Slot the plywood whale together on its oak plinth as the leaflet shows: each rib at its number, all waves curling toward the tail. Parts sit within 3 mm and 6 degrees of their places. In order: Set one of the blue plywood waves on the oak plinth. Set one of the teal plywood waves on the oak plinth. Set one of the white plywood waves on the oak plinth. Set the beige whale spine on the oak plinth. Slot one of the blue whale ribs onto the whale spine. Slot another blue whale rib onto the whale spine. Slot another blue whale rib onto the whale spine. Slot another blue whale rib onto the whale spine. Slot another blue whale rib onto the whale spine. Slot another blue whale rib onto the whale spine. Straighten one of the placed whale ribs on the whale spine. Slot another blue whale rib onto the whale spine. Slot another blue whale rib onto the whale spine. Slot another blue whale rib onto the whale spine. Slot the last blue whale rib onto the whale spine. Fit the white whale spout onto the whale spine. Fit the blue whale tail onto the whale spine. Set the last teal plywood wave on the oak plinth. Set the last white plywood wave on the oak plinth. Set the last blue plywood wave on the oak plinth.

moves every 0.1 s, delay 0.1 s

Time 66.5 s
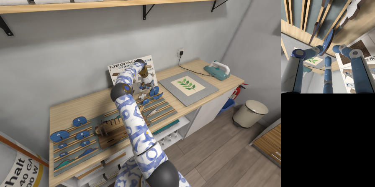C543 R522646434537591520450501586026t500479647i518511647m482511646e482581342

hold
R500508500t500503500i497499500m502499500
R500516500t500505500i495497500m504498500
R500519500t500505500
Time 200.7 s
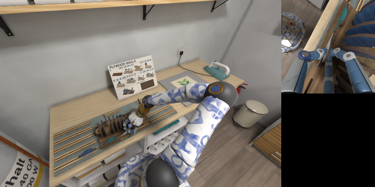C543 R481662345450584479449490585000t500490646i505505645m495505646e570563323

R500501500501500501500t500509495i490493493m511493493
R500500499503500502500t500499500i500500501m499500500
R500500499504500502500t500499500i501500500m499500500
R500500499505500502500t500499499i501500499m499500499
R500500499505500503500t500498500i502500499m499500499
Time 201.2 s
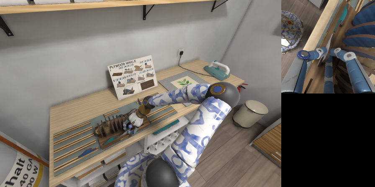C543 R481663345448584483449486585005t500487646i506507646m493507647e571563321

R500500499504500503500t500495500i506502500m495502500
Rt500492500i510503500m492503500
R501500500501500500500t500495500i511502501m492503500
R500500500t500499500
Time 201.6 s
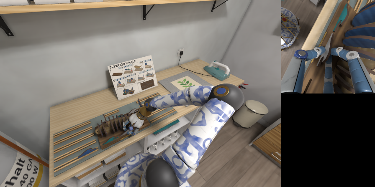C543 R481663345445583487449480584018t500481646i513509645m487509646e573563320

Ri502500501m498500500
Rm499500500
hold
Ri499500500
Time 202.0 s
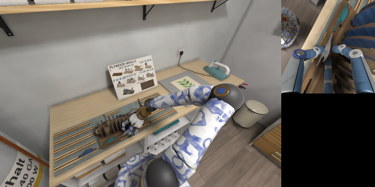C543 R481663345446583487449480584023t500481646i518510647m484510646e572563320

hold
R500498500
R501492500502500501500
R501485498504500502500t500498500i502501500m498501500
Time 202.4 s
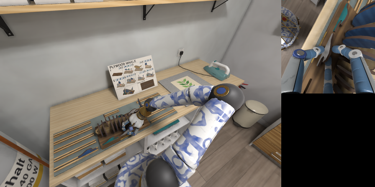C543 R481662345446583487449480584022t500481646i517510647m484510646e572563320

R504479492505500503500
R505475485505500502500
R499470479504500496500
R488466474503501490500
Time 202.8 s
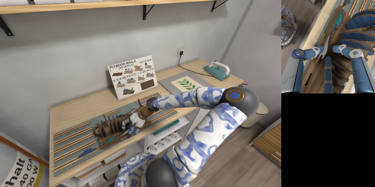C543 R483654342443582493450473582026t500479646i518511647m482511646e576558310

R475470470502502486500
R467477468502502485500
R459487469502502485500
R455496471502502485500
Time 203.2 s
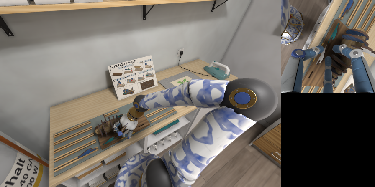C543 R475642330460592498448479583026t500479646i519511647m482511646e557539295

R454504475502502486500
R456510479501501486500
R460511484502501488500
R462510488503501490500
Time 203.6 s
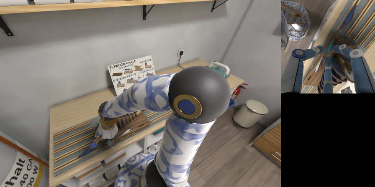C543 R458644320482598502447488584026t500479646i519511647m482511646e521529285

R465511490502501491500
R462516492501502489500
R456521492502502487500
R455523494503502486500
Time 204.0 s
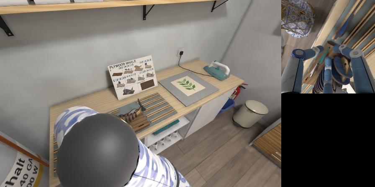C543 R440650315502600507448495585026t500479646i519511647m482511646e479541261

R459522497502502487500
R469519500501501491500
R482515501501500495500
R492508501
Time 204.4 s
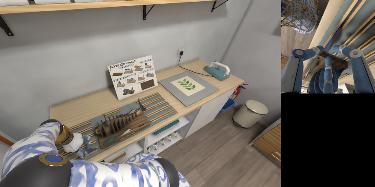C543 R426659314519598510449501586026t500479646i519511647m482511646e462556258

hold
hold
hold
R500506500500501500500t500504500i496498500m503498500
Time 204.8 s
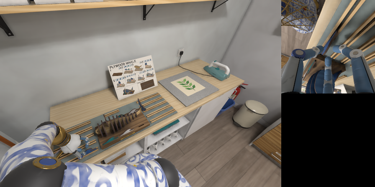C543 R425660314520597510449501586026t500479646i519511647m482511646e461556258

R499513500501501500500m504498500
R499515500t500504500i496497500m504498500
R500513500t500504500i496497500m504497500
R500508500t500504500i496497500m504497500
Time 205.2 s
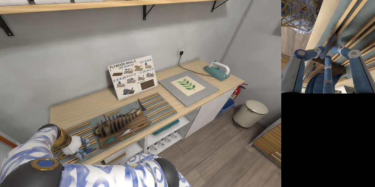C543 R424665314520597511450501587019t500483646i515509647m485509646e459559258

R500503500500500500500t500504500i495498500m504497500
Rt500504500i495498500m504498500
Rt500499500i495497500m505497500
Ri500499500m505497500
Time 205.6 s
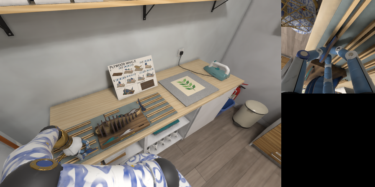C543 R424667314520597511450501587009t500487647i510507647m489507647e458560258

Rt500513493i486491490m514491490
Rt500526485i473484477m525485478
Rt500533477i466479466m531480467
Ri467480467m531480467
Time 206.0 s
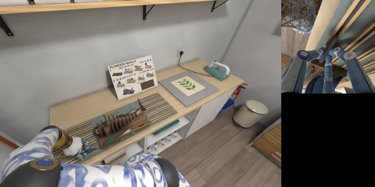C543 R424667314520597511450501586001t500488646i506505645m495505645e458560258

Rt500530478
Rt500529479
hold
R500498500
R500491500
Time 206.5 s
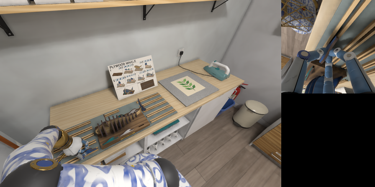C543 R424667314520597511450501586000t500489645i505505644m495505644e458560258

R503484500
R515481501501500501500e515485495
R529480502501500502500e523478493
R540480504502500502500e531473496
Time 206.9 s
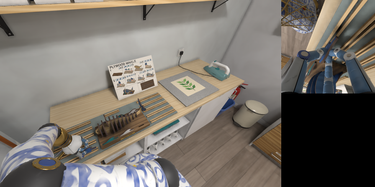C543 R429660314519597512450499586000t500489645i505505644m495505644e465553256

R547481508502500502500e536471500
R549483512503500502500
R549484514503500502500
R549485516503500502500
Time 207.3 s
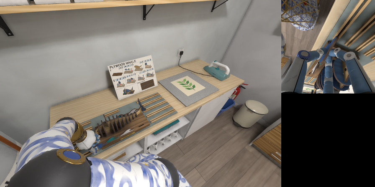C543 R448652318514598515450494586000t500490645i505505644m495505644e481540258

R549486518503500502500
R549489520503500502500e538483511
R549490521503501502500e535486510
R548493523502501502500e529491508
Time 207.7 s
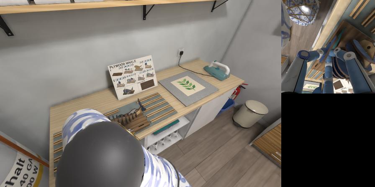C543 R466647325510598518450489586000t500490645i505505644m495505644e495534263

R547495525503500502500e522494506
R546499527503500502500e516496508
R545502529503500502500e514496515
R543507532503500502500e518496527
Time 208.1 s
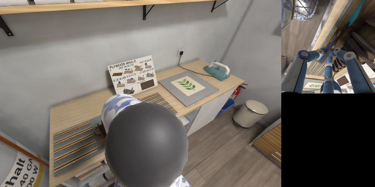C543 R487646338504598520451484586000t500490645i505505644m495505644e508530270

R540513532504501501500e529496540
R532519531503501501500e547500551
R521521529503500502500e551507552
R509519523e535510542
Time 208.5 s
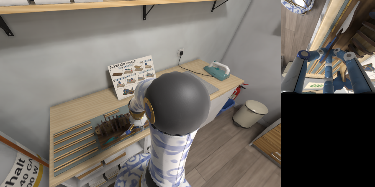C543 R501651349501597523452481585000t500490645i505505644m495505644e520529285

R499514514e514508529
R496507507
hold
hold
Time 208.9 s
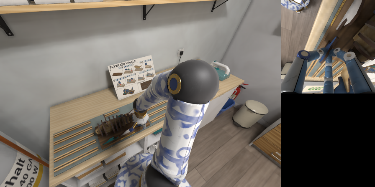C543 R502658356500597524452479585000t500490645i505505644m495505644e529532299

hold
hold
hold
hold
R500504500501499499500
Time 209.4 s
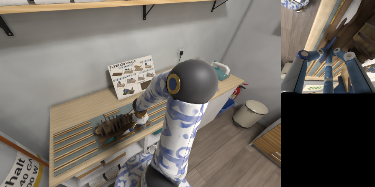C543 R502658356500597525452478585000t500490645i505505644m495505644e529532299

R500508500502498498500
R500507500e501502508
Re505502505
R502500499
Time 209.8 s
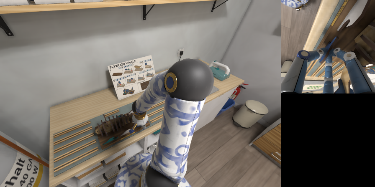C543 R502660356502596527450478584000t500490645i505505644m495505644e529533302

hold
R501500499499500499500e507502504
R501501500497500498500e511504508
R501501502496500498500
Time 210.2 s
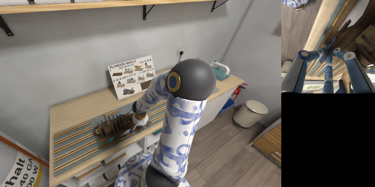C543 R503660356502596526450478584000t500490645i505505644m495505644e531534303

R500501503495500497500
R499502502495500495500
R497504502495500493500
R496505501498500492500
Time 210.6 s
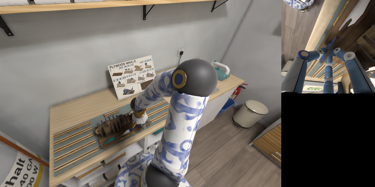C543 R502661357508598519448487585000t500490645i505505644m495505644e534537310

R497506500500500493500
R498505500501500496500
R499505500
hold
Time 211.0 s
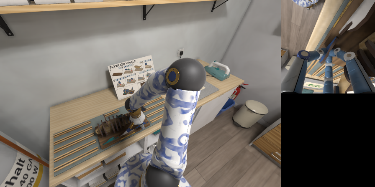C543 R501663357516597519448492585000t500490645i505505644m495505644e531538314

hold
hold
R500501499501500501500t500516491i482488486m518488486
R500501499503500502500t500501500i499500500m501500500
R501501499504500502500t500499500i501500500m499500500e502498496
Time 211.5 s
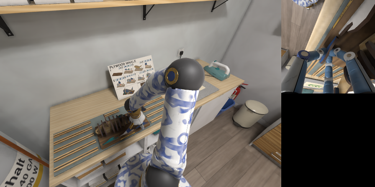C543 R501663357515597520448491585001t500490645i505506645m495506645e530538313

R501501499505500503500t500498500i501500500m499500500
R501500500505500503500t500498499i501500499m499499499e503498495
R500499499504500502500t500498499i501500499m499500499
Rt500494500i507502500m493502500
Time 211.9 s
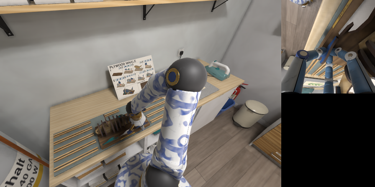C543 R501664357512596527448483584007t500487645i507508645m492508645e532537312

R500500500501500501500t500494502i509502501m490502501
Rt500497501i509502501m489502501
Rt500499501i504501501m495501501
Rm499500501
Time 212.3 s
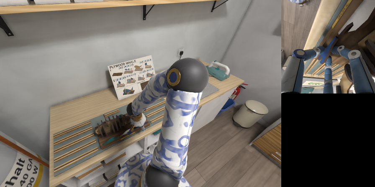C543 R501664357511595528448481584022t500481646i516510646m483510646e531537311

hold
R500498500m501500500
R500491499502500501500m501500500
R501482499504500502500t500497500i502501500m499501500
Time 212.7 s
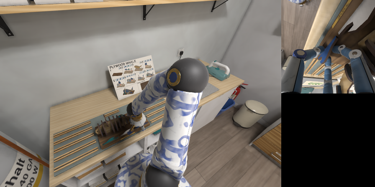C543 R501663357511595528449481584023t500481646i516510646m483510647e531536309

R502472498505500503500
R503466497t500498500
R506473494
R509484491498500500500
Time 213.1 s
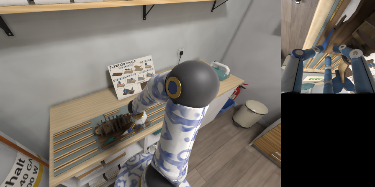C543 R502651356508594533449475583026t500479646i518511646m482511647e523529288

R511489491497500501500
R510488492
R510486493498499501500t500498500i502501500m498501500
R521481488494499501500t500493500i507503500m493504500
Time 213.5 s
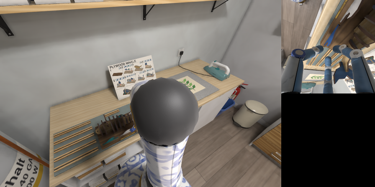C543 R507646352507595531450477583027t500478646i518511646m482511647e510529275

R532473484491500501500t500487500i511506500m489506500e485504471
R537467484491499502500t500484500i514508500m486508500e479506477
R540465489490499502500t500487500i512507500m488507500e480504492
R541466500490500502500e491500513
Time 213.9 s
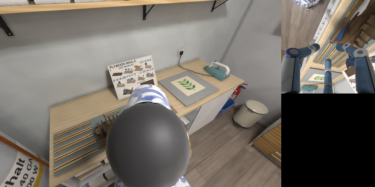C543 R520634347504598520449484585055t500463647i531518646m470517647e503531266

R541468510489500501500e505497528
R535475523489500501500e525494539
R525485533490500501500e551493541
R514494533493500501500
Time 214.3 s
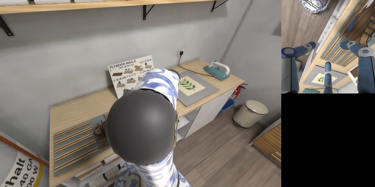C543 R534622353501600506449495586067t500458647i536521646m464521647e513529280

R505499525496500500500
R500501514
hold
hold
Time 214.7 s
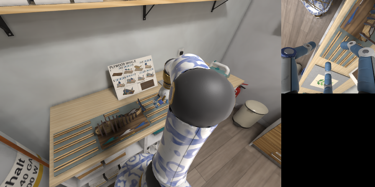C543 R536622361500600500449500586067t500458647i536521646m464521647e528529286

R500500500500500500500
hold
hold
hold
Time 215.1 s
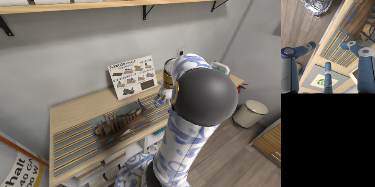C543 R536622362500600500449500586067t500458647i536521646m464521647e529529286

hold
hold
hold
hold
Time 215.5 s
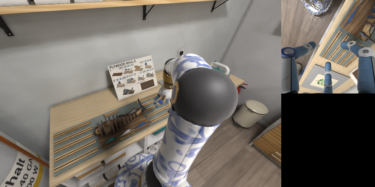C543 R536622362500600500449500586067t500458647i536521646m464521647e529529286

hold
hold
hold
hold
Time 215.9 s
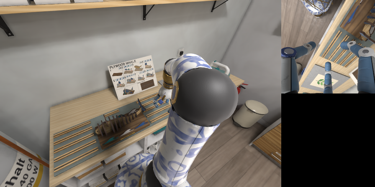C543 R536622362500600500449500586067t500458647i536521646m464521647e529529286

done
